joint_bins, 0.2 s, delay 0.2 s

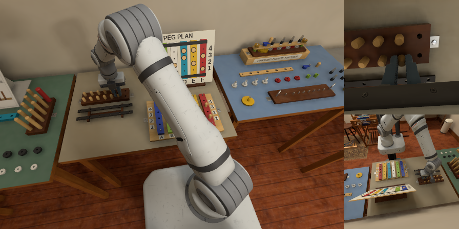R joints -31 46 86 0 47 31, 586 318 31, 0 1 -100, -1 -100 -1, 13. Torso joints 468. Base. Camera -6 139 675, 55 -9 -83, -16 -99 0

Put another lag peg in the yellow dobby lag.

135 111 149 128 125 121 0 128 128 128 128
